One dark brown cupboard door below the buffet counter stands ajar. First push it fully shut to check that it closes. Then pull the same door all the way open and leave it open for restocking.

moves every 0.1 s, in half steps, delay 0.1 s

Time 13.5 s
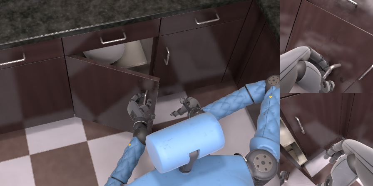C559 R564918480442578523562524574063t516507624i527586625m506587625r484587621e642840460 L530929497552542574582500442015t517470623i525437625m506439625r486438621e491917377

L502498501t500496500i500505500m500505500r500506500
L501496496t500496500i500505500m500505500r501506500
L497496489500502500500t500496500i500505500m500505500r500500499
L494498477500504500500t500496500i500505500m500501499
L490498468501506498500t500496500i500504500m500500499
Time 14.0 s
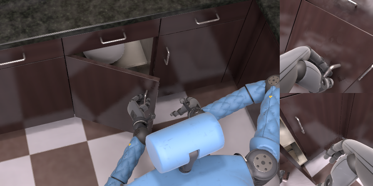C559 R564918480442578523562524574063t516507624i527586625m506587625r484587621e642840460 L529929496553542574581500442002t517464624i524444625m506446625r487443622e491917376

L484498460501506498500t500495500
L478496454501508498500t500497499i500503499m500502499e455504467
L472496446501510498500t502486494i499509496m500506498r500502499e443502459
L466498438502510499500t504473486i499517491m500510495r500504498e437498451
L457498434502512499500t506465479i498522488m500512494r500506498
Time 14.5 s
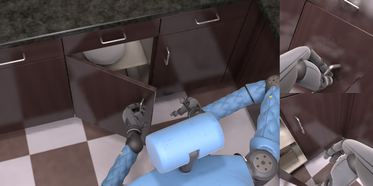C559 R564918480442578523562524574063t516507624i527586625m506587625r484587621e642840460 L524929485558541570577500436000t517459623i524448625m506447624r486442621e480919367

L449498429502514499500m500509495r500505498
L443498430501514498500t507468481i498520489m500509495
L438498434501514498500
L435498438501514498500m500510495e415458447
L432498441501512498500e417450449
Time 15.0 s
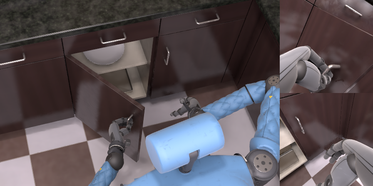C559 R564918480442578523562524574063t516507624i527586625m506587625r484587621e642840460 L509929464568540562567500426000t515456621i524449624m506449623r486442621e455911346

L429498444501512496500e424444451
L425498448503514497500t507468481e430440453
L422498451501514498500e437438459
L421498455501514498500e445438466
L420498461501514498500i498520490
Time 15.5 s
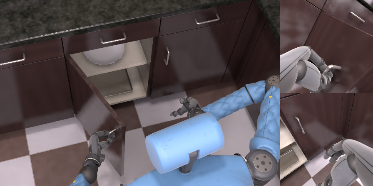C559 R564918480442579523562524574063t516507624i527586625m506587625r484587621e642840460 L490929450576538553557500418000t515455621i524450624m506450623r486442620e436895333

L417498464501514498500
L418498468501514498500
L418498473501512498500i498521489
L425498479501512498500
L434498483501510498500
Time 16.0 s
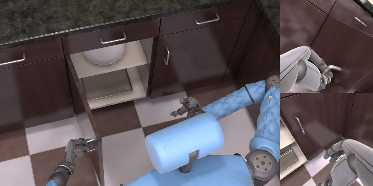C559 R564918480442579523562524574063t516507624i527586625m506587625r484587621e642840460 L468929441583536543546500411000t515455621i524450624m506450623r486442620e427881329

L445498489501508498500
L455498491500508500500
L464498494500506500500
L474498495
L487498496498502499500
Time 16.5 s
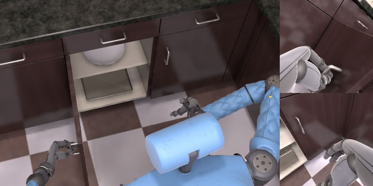C559 R564918480442579523563524574063t516507624i527586625m506587625r484587621e642840460 L455929438586535538540501408000t515455621i524450624m506450624r486442620e425877331

hold
hold
hold
L501498498
L495498496
L490498497500502500500
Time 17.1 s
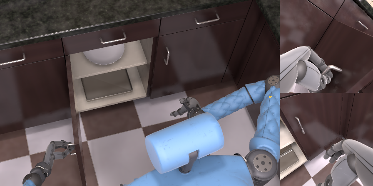C559 R564918480442579523562524574063t516507624i527586625m506587625r484587621e642840460 L453929438586535536539500408000t515455621i524450624m506450624r486442620e424876331

L488498497
L490498497
L490498497500502500500
L490498497
L488498497
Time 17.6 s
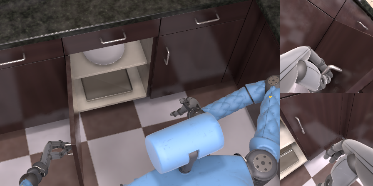C559 R564918480442579523563524574063t516507624i527586625m506587625r484587621e642840460 L450929438587535535537500407000t515455621i524450624m506450624r486442620e424876332

L488498497498502499500
L490498497
L488498497500502500500
L484498498
L502496499
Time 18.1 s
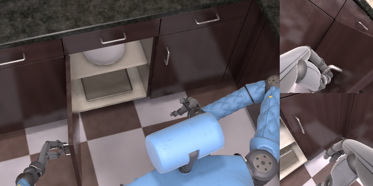C559 R564918480442579523563524574063t516507624i527586625m506587625r484587621e642840460 L448929438588534533535500406000t515455621i524450624m506450624r486442621e423876334

hold
hold
hold
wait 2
L497498497t504480490i499513494m500506497r500503499
L495498496t501496498i500502499m500501499r500501500
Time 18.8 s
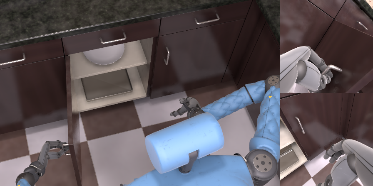C559 R564918480442579523562524574063t516507624i527586625m506587625r484587621e642840460 L448929438588534533535500406000t515455621i524450624m506450624r486442620e423876333

L493496496t500501500i500499500m500499500r500499500
L490496493t500501500i500499500m500499500r500499500
L488496492t500501500i500499500m500498500r500498499
L484496491t500501499i500499499m500498499r500498499
L474492488t500508500i501491500m500492499r499494499
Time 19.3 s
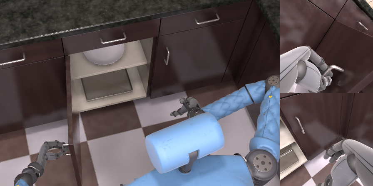C559 R564918480442579523563524574063t516507624i527586625m506587625r484587621e642840460 L447929437588534533535500406000t515459622i524446625m506445625r486439621e423875333

L463488485t501517501i502483500m500488499r499488500
L452476480t502524501i502480498m500486498r499485501
L444464476t501522501i502481499m500482499r499483501
L437456474t500518501i501485500m500483500r498482500
L437454474t500511501i501490501m500487501r499486500
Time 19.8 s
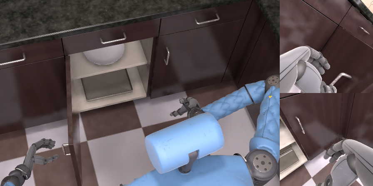C559 R564918480442579523562524574063t516507624i527586625m506587625r484587621e642840460 L434924432588535533536500407046t517485623i526421624m506423624r484419621e421870332

L448460477t500506500r499494500
L463470483r500501500
L480484490r500503500
Lr500503500
hold
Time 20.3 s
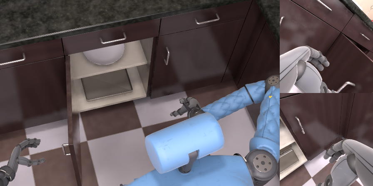C559 R564918480442579523563524574063t516507624i527586625m506587625r484587621e642840460 L423917428588535533536500407062t516493623i527414625m506413625r484412621e418862332

hold
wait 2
L505494497
L507494498
hold
hold
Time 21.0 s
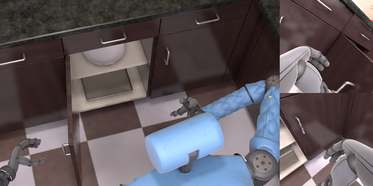C559 R564918480442579523563524574063t516507624i527586625m506587625r484587621e642840460 L424916428588534533536500407063t516493623i527414625m506413625r484413621e418861331

hold
hold
hold
hold
hold
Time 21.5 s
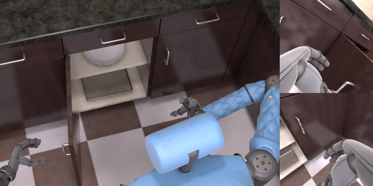C559 R564918480442579523563524574063t516507624i527586625m506587625r484587621e642840460 L424916428588534533536500407063t516493623i527414625m506413625r484413621e418861331

hold
hold
hold
hold
hold
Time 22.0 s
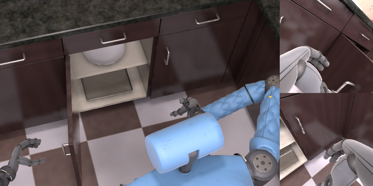C559 R564918480442579523563524574063t516507624i527586625m506587625r484587621e642840460 L424916428588534533536500407063t516493623i527414625m506413625r484413621e418861331

done
